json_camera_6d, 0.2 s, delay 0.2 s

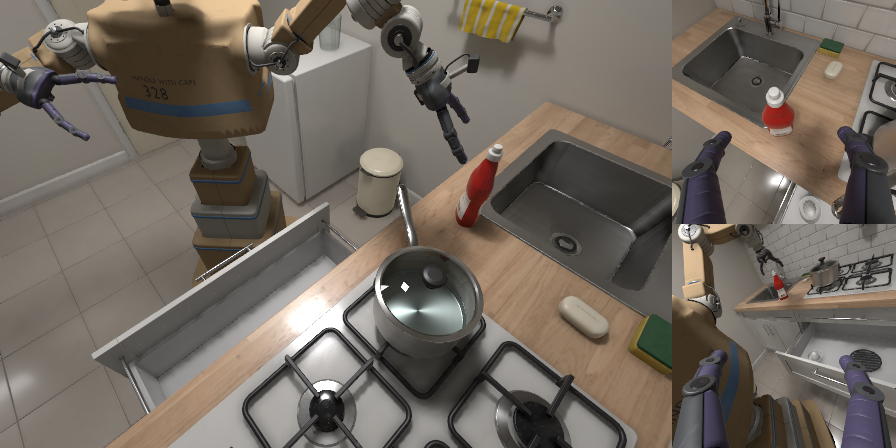R -533 -260 710, 93 29 23, -23 94 -26, 126, tips 0 -74 146, 0 74 147. L 260 -181 655, 63 63 46, -29 73 -61, 125, tips 0 71 146, 0 -70 147. Camera 1065, 1 -64 -77
{"right": {"position": [-0.533, -0.260, 0.710], "rotation": [0.289, -0.191, -0.938, -0.225, 0.939, -0.261], "gripper": 0.126, "thumb": [0.000, -0.074, 0.146], "index": [0.000, 0.074, 0.147]}, "left": {"position": [0.260, -0.181, 0.655], "rotation": [0.722, -0.252, -0.644, -0.293, 0.733, -0.614], "gripper": 0.125, "thumb": [0.000, 0.071, 0.146], "index": [0.000, -0.070, 0.147]}}

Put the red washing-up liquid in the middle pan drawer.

{"right": {"position": [-0.532, -0.259, 0.710], "rotation": [0.288, -0.192, -0.938, -0.225, 0.939, -0.261], "gripper": 0.126, "thumb": [0.000, -0.074, 0.146], "index": [0.000, 0.074, 0.147]}, "left": {"position": [0.303, -0.124, 0.710], "rotation": [0.813, -0.261, -0.521, -0.163, 0.757, -0.633], "gripper": 0.093, "thumb": [0.000, 0.056, 0.146], "index": [0.000, -0.051, 0.147]}}
